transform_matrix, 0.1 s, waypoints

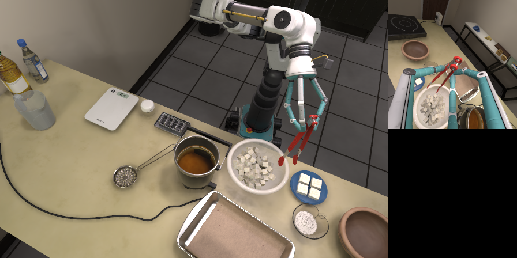R 712 -15 391, 77 24 -59, 30 -95 0, 13, tips 0 -29 199, 5 3 198, -4 3 199. Base. Camera 1233 -253 1040, -57 -9 -82, -20 98 3
matrix: 0.564 0.301 0.769 0.712 0.180 -0.954 0.241 -0.015 0.806 0.002 -0.592 0.391; gripper: 0.013; thumb: 0.000 -0.029 0.199; index: 0.005 0.003 0.198; middle: -0.004 0.003 0.199
base: 0.000 0.000 0.000

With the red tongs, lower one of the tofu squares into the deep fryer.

matrix: 0.589 0.045 0.807 0.722 0.023 -0.999 0.039 0.008 0.808 -0.005 -0.589 0.381; gripper: 0.010; thumb: 0.000 -0.019 0.196; index: -0.006 -0.004 0.193; middle: 0.008 -0.005 0.193
